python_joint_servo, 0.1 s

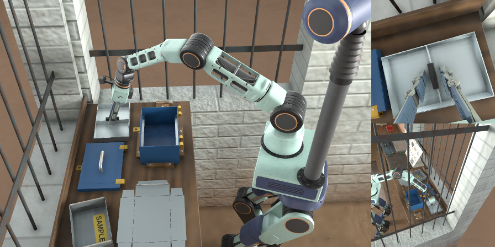R joints 2 58 -14 67 33 44 -52, 737 -77 38, 30 12 -94, 37 -93 0, 32. Torso joints 350. Base. Camera 44 1088 1186, 22 -71 -67, -96 -30 -1
arm.servo_j([0.043, 1.016, -0.250, 1.161, 0.568, 0.760, -0.899])
arm.gripper.move(0.032)
torso.move(0.350)
base.move(0.000, 0.000, 0.000)

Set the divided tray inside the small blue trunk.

arm.gripper.move(0.000)
